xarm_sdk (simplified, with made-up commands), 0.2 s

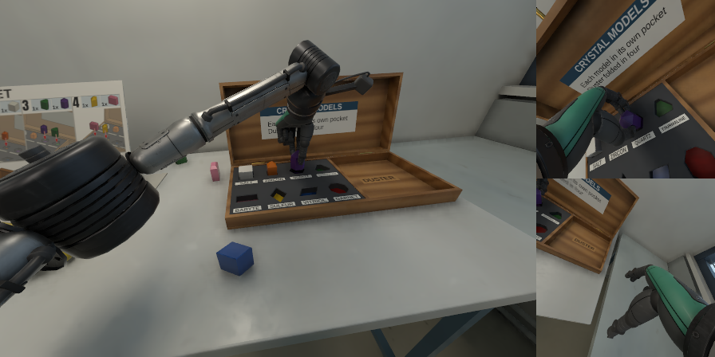R 520 -418 189, 1 0 -100, 100 1 1, 96, tips 15 -12 123, 23 106 124, 6 106 125, -10 40 66, -21 39 60. L 732 -20 73, 0 1 -100, -98 -21 0, 28, tips 16 -27 124, 24 -69 125, 7 -69 125, -10 -43 56, -22 -42 51. Base. Head 6 5. Camera 294 9 265, 85 10 -51, 9 -99 -5
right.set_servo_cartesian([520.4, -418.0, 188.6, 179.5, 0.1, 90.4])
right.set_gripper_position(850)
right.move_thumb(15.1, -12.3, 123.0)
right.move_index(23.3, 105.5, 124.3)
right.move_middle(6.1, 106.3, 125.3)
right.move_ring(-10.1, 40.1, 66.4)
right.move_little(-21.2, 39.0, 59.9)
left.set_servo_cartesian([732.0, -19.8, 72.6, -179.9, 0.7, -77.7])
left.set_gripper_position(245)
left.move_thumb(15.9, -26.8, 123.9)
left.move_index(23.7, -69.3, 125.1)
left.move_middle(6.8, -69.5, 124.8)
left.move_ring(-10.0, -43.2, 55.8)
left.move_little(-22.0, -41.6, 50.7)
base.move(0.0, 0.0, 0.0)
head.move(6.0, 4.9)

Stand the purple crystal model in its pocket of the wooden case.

right.set_servo_cartesian([520.3, -417.9, 188.8, 179.5, 0.1, 90.4])
right.move_thumb(14.9, -12.0, 123.1)
right.move_index(22.6, 105.6, 124.3)
right.move_middle(5.4, 106.3, 125.3)
right.move_ring(-10.2, 40.3, 66.3)
right.move_little(-20.9, 39.1, 59.9)
left.set_servo_cartesian([733.4, -19.4, 68.2, -179.9, 0.7, -77.2])
left.set_gripper_position(116)
left.move_thumb(16.8, -45.9, 118.2)
left.move_index(22.6, -59.6, 122.3)
left.move_middle(6.3, -58.6, 121.0)
left.move_ring(-10.3, -42.6, 56.1)
left.move_little(-21.7, -41.6, 50.6)
base.move(-0.1, 0.2, 0.0)
